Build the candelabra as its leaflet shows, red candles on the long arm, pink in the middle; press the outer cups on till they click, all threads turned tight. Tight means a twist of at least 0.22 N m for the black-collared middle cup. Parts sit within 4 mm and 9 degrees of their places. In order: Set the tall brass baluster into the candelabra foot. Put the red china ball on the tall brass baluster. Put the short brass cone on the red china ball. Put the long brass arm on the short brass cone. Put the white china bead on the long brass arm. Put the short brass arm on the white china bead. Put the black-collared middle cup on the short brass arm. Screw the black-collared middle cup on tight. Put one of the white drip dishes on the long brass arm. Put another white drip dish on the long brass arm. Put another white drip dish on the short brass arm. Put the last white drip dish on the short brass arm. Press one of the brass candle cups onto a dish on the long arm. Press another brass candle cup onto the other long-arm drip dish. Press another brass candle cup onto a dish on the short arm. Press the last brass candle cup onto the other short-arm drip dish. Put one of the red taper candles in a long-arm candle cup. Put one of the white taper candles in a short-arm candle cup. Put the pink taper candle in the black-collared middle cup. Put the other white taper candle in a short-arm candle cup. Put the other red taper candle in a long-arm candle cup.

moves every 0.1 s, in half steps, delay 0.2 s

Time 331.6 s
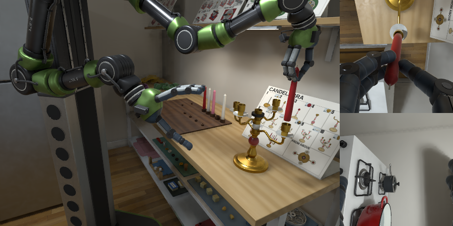C520 R513548368589514457513401494126t500425646i512574647m488574647e388535428 L600532417498600497596503529004t500510645i512491646m488487647e521507465

hold
hold
L498498504
L498498506
hold
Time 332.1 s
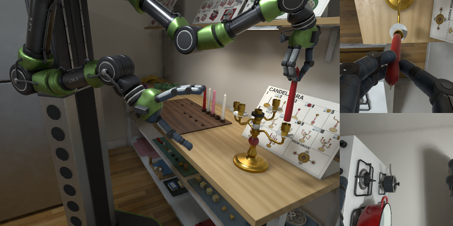C520 R513548368589514457513401494126t500425646i512574647m488574647e388535428 L600533417498600497596503529004t500511646i512491646m488487647e521507465

hold
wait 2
L498502502
L500508502
L500512504498500502500
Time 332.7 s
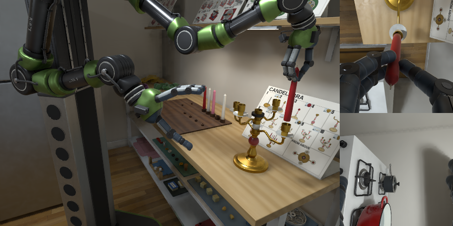C520 R513548368589514457513401494126t500425646i512574647m488574647e388535428 L600533418498600497596503529004t500511646i512491646m488487647e521507465

L500512504
L500512504
L500512504500500500500
L498512504
